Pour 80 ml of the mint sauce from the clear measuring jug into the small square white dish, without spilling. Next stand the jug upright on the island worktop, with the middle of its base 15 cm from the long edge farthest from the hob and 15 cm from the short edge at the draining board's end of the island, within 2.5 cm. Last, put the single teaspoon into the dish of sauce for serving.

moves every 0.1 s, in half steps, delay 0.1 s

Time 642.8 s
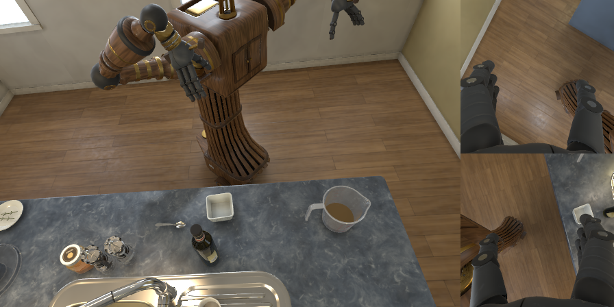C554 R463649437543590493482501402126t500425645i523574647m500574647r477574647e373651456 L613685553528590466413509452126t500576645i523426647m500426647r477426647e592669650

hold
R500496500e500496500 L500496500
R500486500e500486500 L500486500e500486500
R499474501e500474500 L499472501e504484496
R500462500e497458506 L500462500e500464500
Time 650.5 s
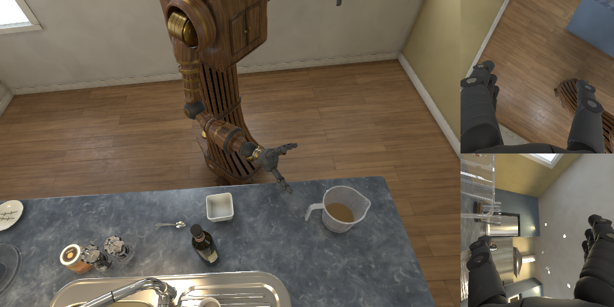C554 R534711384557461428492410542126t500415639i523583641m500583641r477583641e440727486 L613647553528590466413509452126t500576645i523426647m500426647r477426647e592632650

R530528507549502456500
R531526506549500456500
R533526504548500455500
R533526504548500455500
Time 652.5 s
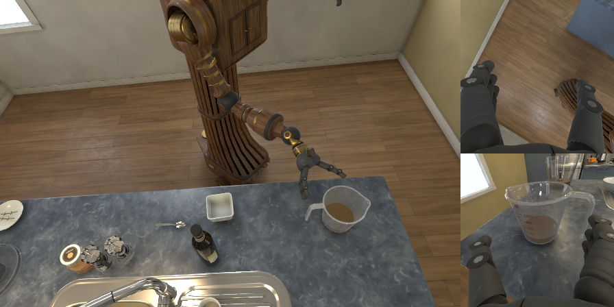C554 R566735380544523413411500455126t500415639i523583641m500583641r477583641e476721488 L614648553527590467413509452126t500576645i523426647m500426647r477426647e589625652

hold
hold
R503498503 Le528556480
hold
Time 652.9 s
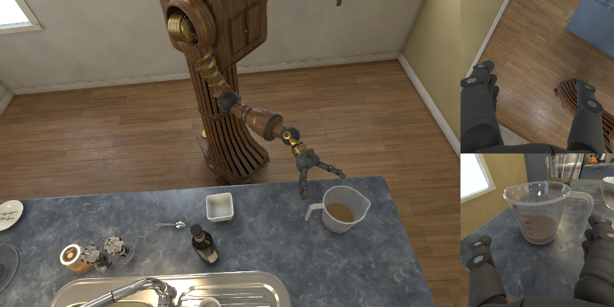C554 R565735380544523413411500455126t500415639i523583641m500583641r477583641e476721488 L613647553527590466413508452126t500576645i523426647m500426647r477426647e591630651

hold
R507504482500510500500i500499500m500499500r500499500
R516508465500520500500t500506503i500496502m500496502r500496502
R525512452500524500500t500503502
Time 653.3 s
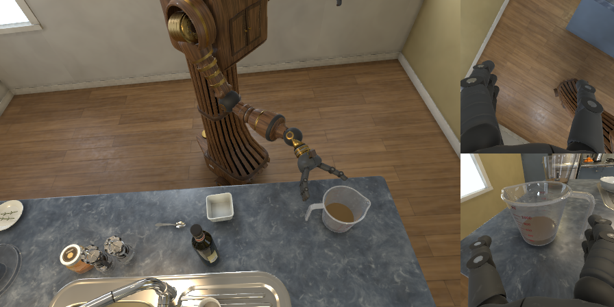C554 R567736376537522410408500462126t500416640i523582642m500582642r477582642e481719484 L613647553528590466413509452126t500576645i523426647m500426647r477426647e592632650

R534516446500524500500t500505502i500498501m500498501r500498501
R534514446500522500500t500498499i500501500m500501500r500501500
R528512449500518500500t500503502i500499501m500499501r500499501
R518508459501512499500t500511505i500494503m500494503r500494503
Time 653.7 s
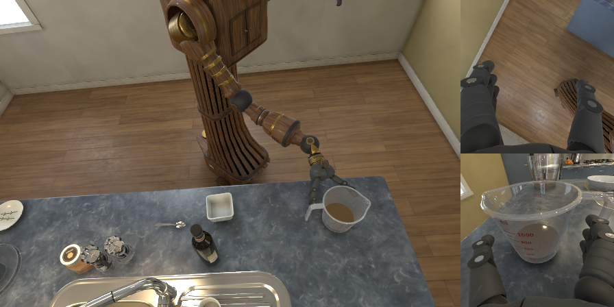C554 R574739364522522405403500477126t500418641i523581643m500581643r477581643e495706471 L614647553527590466413509452126t500576645i523426647m500426647r477426647e592632650

R511506469503508500500t500499500i500499500m500499500r500499500
R510506476t500498499i500501500m500501500r500501500
R508504480i500502499m500502499r500502499
R504504487
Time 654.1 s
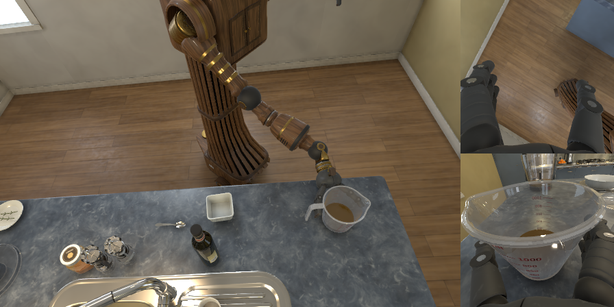C554 R576740358519522404402500481126t500420642i523580643m500580643r477580643e502696462 L613647553528590466413509452126t500576645i523426647m500426647r477426647e592632650

hold
hold
hold
hold
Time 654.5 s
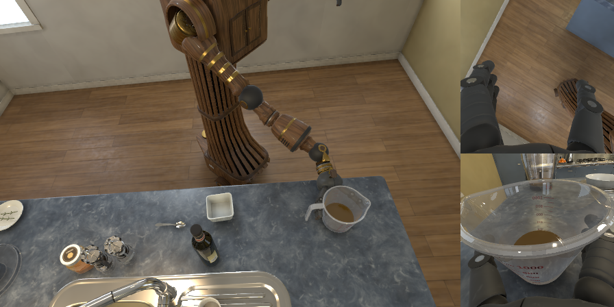C554 R576740357519523404402500481126t500419642i523579643m500579643r477579643e502694462 L613647553528590466413509452126t500576645i523426647m500426647r477426647e592632650

Rt500502501
Rt500510503i500491503m500491503r500491503
R499498501t500512503i500489503m500489503r500489503
Rt500509502 L499498501e499496501
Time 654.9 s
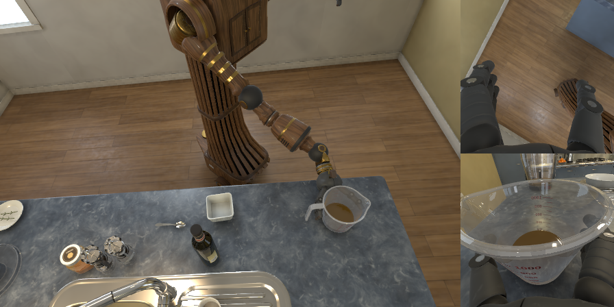C554 R575740357519523404402500481126t500426644i523573646m500573646r477573646e502695462 L613647553527590466413509452126t500576645i523426647m500426647r477426647e593632649

R501500501t500503501i500489501m500489501r500489501 Le504510496
Rt500494499i500487500m500487500r500487500
R503500500t500496500i500497502m500497502r500497502
Rt500511504i500496502m500497502r500496502
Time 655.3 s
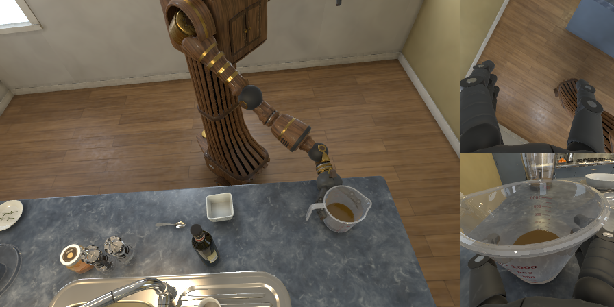C554 R576741357519523404402500481121t500424644i523564646m500562647r477561647e502694461 L613647553528590466413509452126t500576645i523426647m500426647r477426647e593634649

R499498501t500527507i500492503m500494503r500491503
R496498499t500525506m500488502 Le493486507
Rt500528507i500481502m500480501r500483501
Rt500526506m500479501r500482500
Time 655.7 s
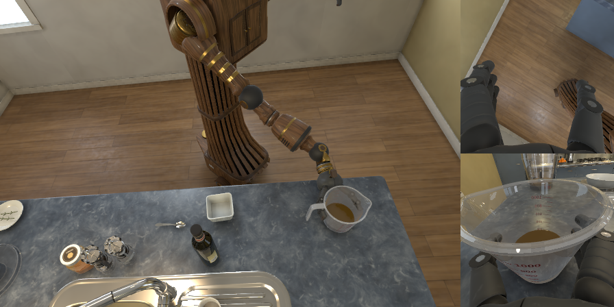C554 R576740357519523404402500481116t500430646i523566647m500563647r477561648e502694461 L613647553528590466413509452126t500576645i523426647m500426647r477426647e592632650

hold
Ri500482502m500481501r500484501
hold
hold
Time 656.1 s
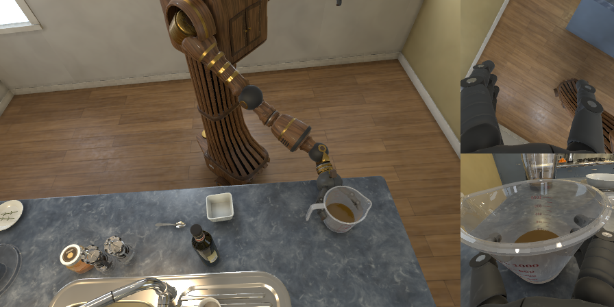C554 R576741357519523404402500481116t500429646i523565646m500563647r477560647e502694461 L613647553528590466413509452126t500576645i523426647m500426647r477426647e592632650

R497496500
hold
hold
hold
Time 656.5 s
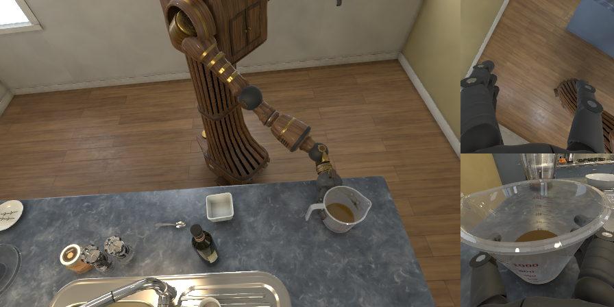C554 R576740357519523404402500481116t500429646i523565646m500563647r477560647e502695462 L613647553528590466413509452126t500576645i523426647m500426647r477426647e592632650

R499486501
R497474503
R486470503499502501500
R472470503499506504500
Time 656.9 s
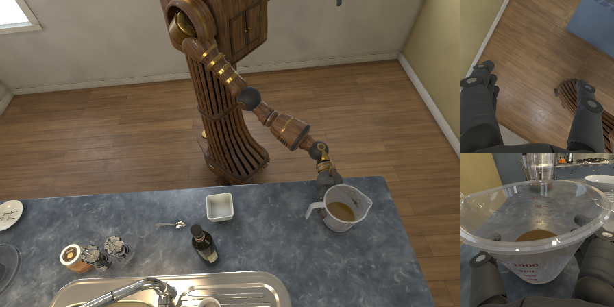C554 R574736357518523404402499481116t500429646i523565646m500563647r477560647e499699464 L613647553527590466413509452126t500576645i523426647m500426647r477426647e592632650

R458470506499508507500
R449468506497510508500
R439470507499510510500t500526506
R432470509500510511500
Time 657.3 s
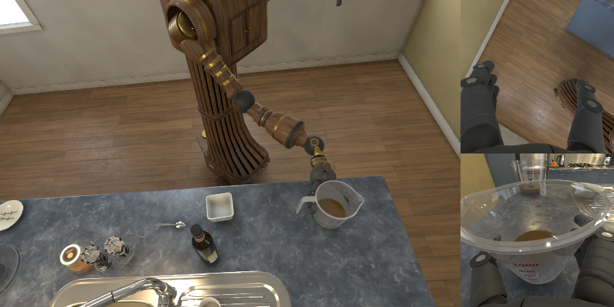C554 R563730359510523403401493488116t500429646i523565646m500563647r477560647e492708470 L613647553527590466413509452126t500576645i523426647m500426647r477426647e592632650

R422472513500512514500
R415472514500512514500
R407474517500512514500
R401474517501512516500
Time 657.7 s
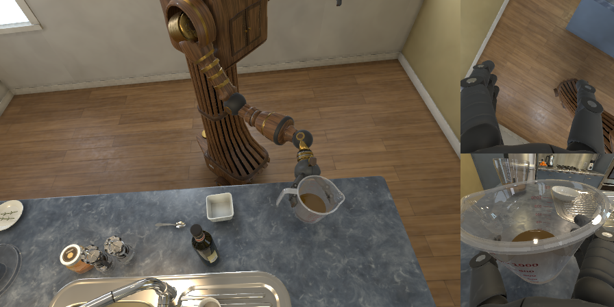C554 R545725362499525403402482496116t500429646i523565646m500562647r477560647e482716476 L613647553527590466413509452126t500576645i523426647m500426647r477426647e592632650

R400476519503512517500
R398476520503512517500
R398478520501512518500
R398478520501512518500
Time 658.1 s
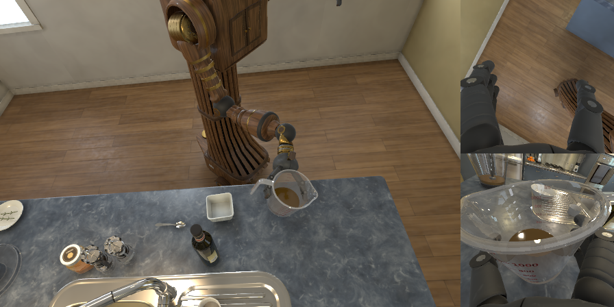C554 R522720367488527404405469503116t500429646i523565646m500562647r477560647e468722481 L613647553527590466413509452126t500576645i523426647m500426647r477426647e592632650

R397478521503512517500
R397476521504512518500
R398478523504512518500
R398480523504510518500
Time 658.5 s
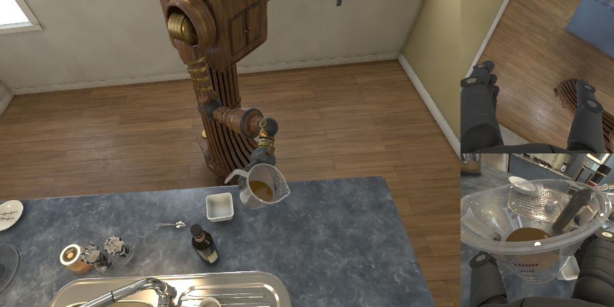C554 R500716372477528407410457509116t500429646i523565646m500562647r477560647e453725482 L613647553527590466413509452126t500576645i523426647m500426647r477426647e592631650

R398482523504510518500t500525506i500483502m500480502r500483502
R397480524504512518500
R397482524504512518500
R400486524504512518500
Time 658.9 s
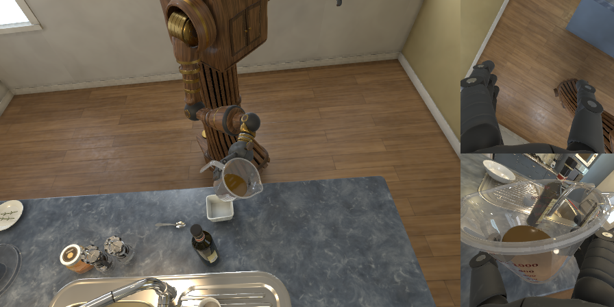C554 R478713378467528410418444512116t500428646i523565646m500562647r477560647e432724480 L613647553527590466413509452126t500576645i523426647m500426647r477426647e592631650

R404492523507512518500
R412500520507512518500 L500500503e503504497
R421510514506512517500 L501500499e479460513
R429520509504510516500 Le475448517
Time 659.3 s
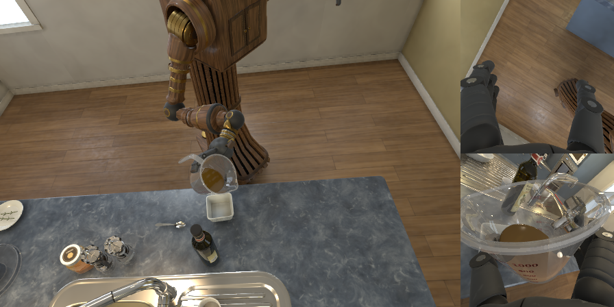C554 R458713383457528414427433514116t500428646i523565646m500562647r477560647e412717476 L613647553527590466413509452126t500576645i523426647m500426647r477426647e590628652

R439526504504508513500
R449530503504508510500
R463528500503506508500t500524506
R475526500503504508500 Le524548484
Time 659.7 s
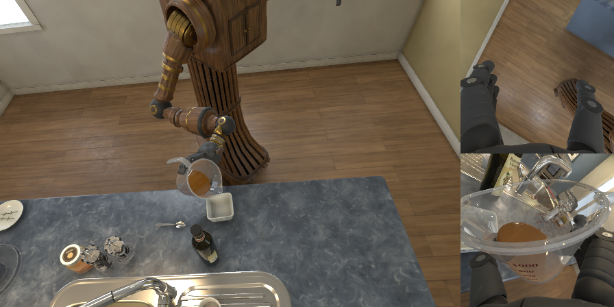C554 R447719384451527417434427515117t500428646i523565646m500562647r477560647e401711474 L613647553528590466413509452126t500576645i523426647m500426647r477426647e590627652

R482522499503502506500
R484518499503502503500
R487512499501502501500
R490508499501502501500
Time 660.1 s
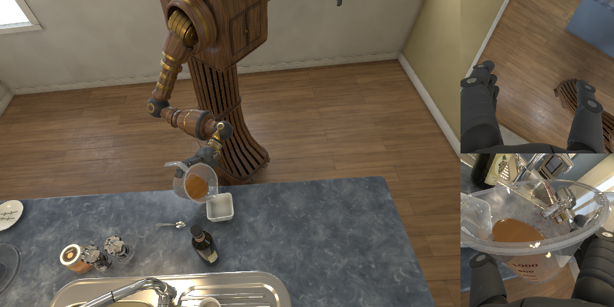C554 R443724384449527419436425515117t500428646i523565646m500562647r477560647e399710475 L613647553527590466413509452126t500576645i523426647m500426647r477426647e592632650

R496502501501500501500
hold
R501498501
L501500501
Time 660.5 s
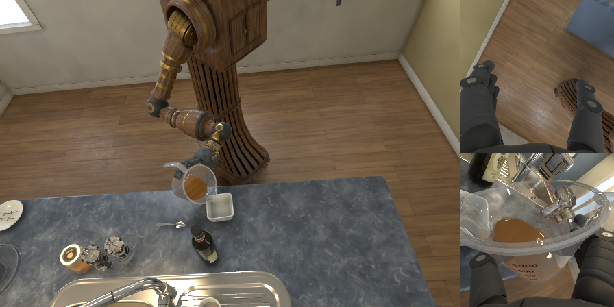C554 R443725384448528419437424515117t500428646i523565646m500562647r477560647e399710475 L613647553528590466413509452126t500576645i523426647m500426647r477426647e592632650

hold
hold
hold
Rt500523506
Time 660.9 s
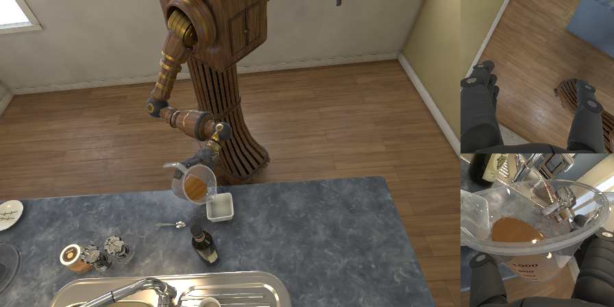C554 R443725384448528419437424515117t500428646i523565646m500562647r477560647e399710475 L613647553528590466413509452126t500576645i523426647m500426647r477426647e592632650

hold
hold
hold
hold
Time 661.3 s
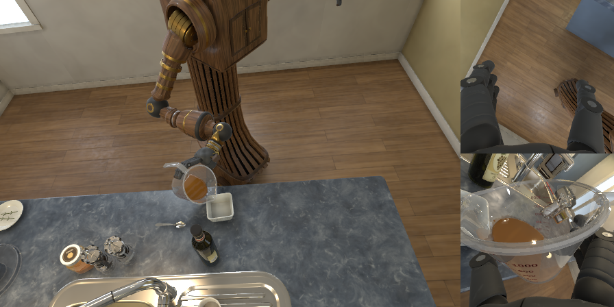C554 R443725384448528419437424515117t500428646i523564646m500562647r477560647e399710475 L613647553528590466413509452126t500576645i523426647m500426647r477426647e592632650

hold
hold
hold
hold
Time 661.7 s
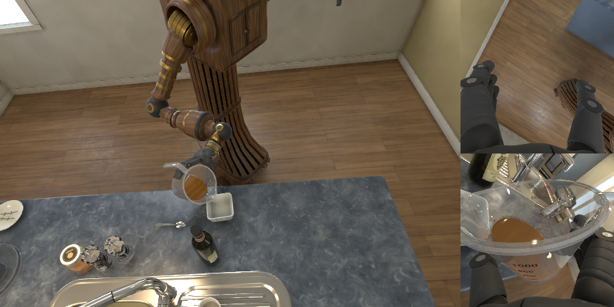C554 R443725384448528419437424515117t500428646i523564646m500562647r477560647e399710475 L613647553528590466413509452126t500576645i523426647m500426647r477426647e592632650

hold
hold
hold
hold
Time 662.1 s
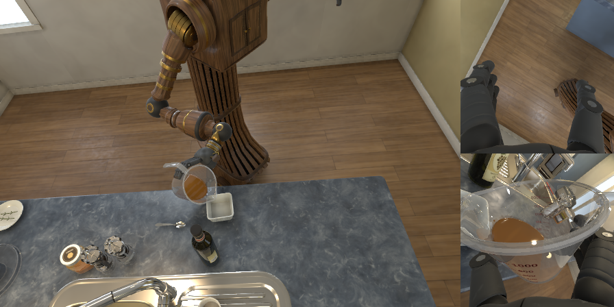C554 R443725384448528419437424515117t500428646i523564646m500562647r477560647e399710475 L613647553528590466413509452126t500576645i523426647m500426647r477426647e592632650

hold
Rt500522506i500484502m500480502
hold
R499496501
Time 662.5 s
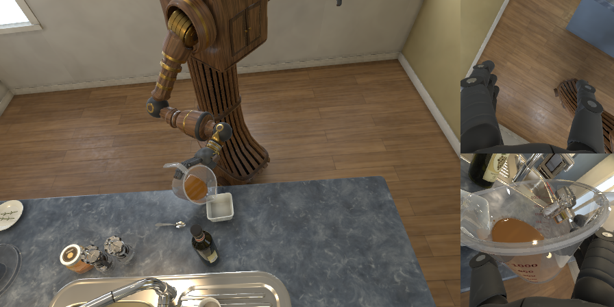C554 R442725384448528419437424515117t500427645i523564646m500562647r477559648e399710475 L613647553527590466413509452126t500576645i523426647m500426647r477426647e592632650

hold
R503498500 Le506514494
hold
hold
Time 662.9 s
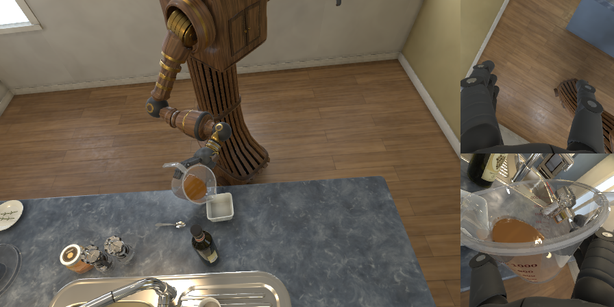C554 R442725384448528419437424514117t500427645i523564646m500562647r477559648e399711475 L613647553528590466413509452126t500576645i523426647m500426647r477426647e593634649

hold
hold
hold
Le493484507
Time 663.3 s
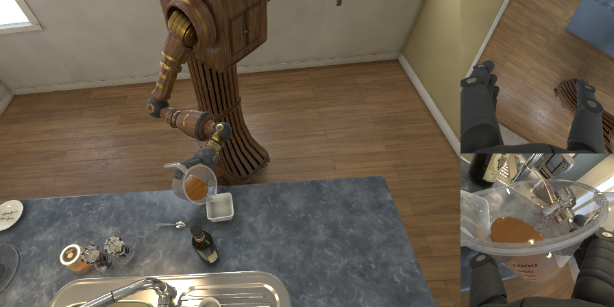C554 R443725383449528419437424514117t500427645i523564646m500562647r477559648e399711475 L613647553528590466413509452126t500576645i523426647m500426647r477426647e593634649

hold
hold
hold
hold
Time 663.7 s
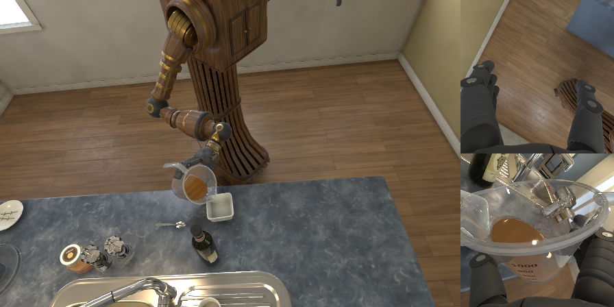C554 R443725383449528419437424515117t500427645i523564646m500562647r477559648e399710475 L613647553528590466413509452126t500576645i523426647m500426647r477426647e592632650

Rt500521506i500485502
hold
hold
hold
